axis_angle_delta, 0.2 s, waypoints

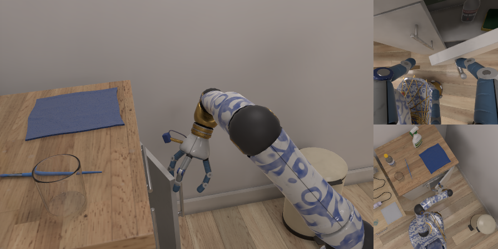R 364 -343 671, 44 26 -86, -44 -77 -46, 92, tips 0 -54 147, 47 27 146, -47 27 147. Camera 476 438 1326, -14 -85 -50, -98 20 -5

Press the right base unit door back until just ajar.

position: -1.4 -0.6 1.1; rotation: -0.12 -0.93 -0.34 0.1; gripper: 10.0; thumb: 0.0 -0.6 0.0; index: 0.5 0.3 0.0; middle: -0.5 0.3 0.0
